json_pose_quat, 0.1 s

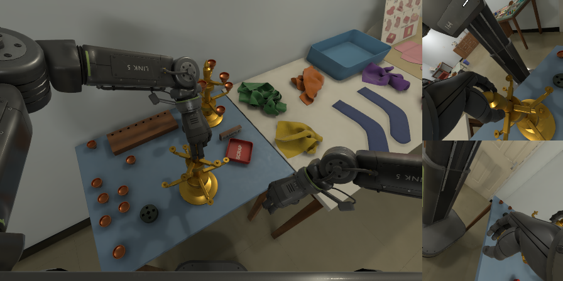R 293 -182 182, 0 0 -100, -26 97 0, 20, tips 13 23 105, 20 56 105, 5 56 106, -8 34 55, -18 33 50. L 429 47 267, 0 0 -100, 93 37 0, 36, tips 13 -15 105, 20 -64 106, 6 -62 105, -8 -34 49, -18 -34 45. Base. Head 0 54. Camera 127 -1 731, 58 0 -81, 0 -100 0
{"right": {"position": [0.293, -0.182, 0.182], "rotation": [0.002, -0.132, 0.991, 0.000], "gripper": 0.020, "thumb": [0.013, 0.023, 0.105], "index": [0.020, 0.056, 0.105], "middle": [0.005, 0.056, 0.106], "ring": [-0.008, 0.034, 0.055], "little": [-0.018, 0.033, 0.050]}, "left": {"position": [0.429, 0.047, 0.267], "rotation": [0.001, -0.563, -0.826, 0.000], "gripper": 0.036, "thumb": [0.013, -0.015, 0.105], "index": [0.020, -0.064, 0.106], "middle": [0.006, -0.062, 0.105], "ring": [-0.008, -0.034, 0.049], "little": [-0.018, -0.034, 0.045]}, "base": [0.000, 0.000, 0.000], "head": [0.001, 0.950]}

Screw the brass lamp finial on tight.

{"right": {"gripper": 0.021, "middle": [0.005, 0.056, 0.105]}, "left": {"position": [0.428, 0.047, 0.267], "rotation": [0.000, -0.558, -0.830, 0.001], "gripper": 0.037, "thumb": [0.012, -0.015, 0.105], "index": [0.020, -0.065, 0.106], "ring": [-0.008, -0.034, 0.052], "little": [-0.018, -0.034, 0.048]}, "head": [0.003, 0.949]}
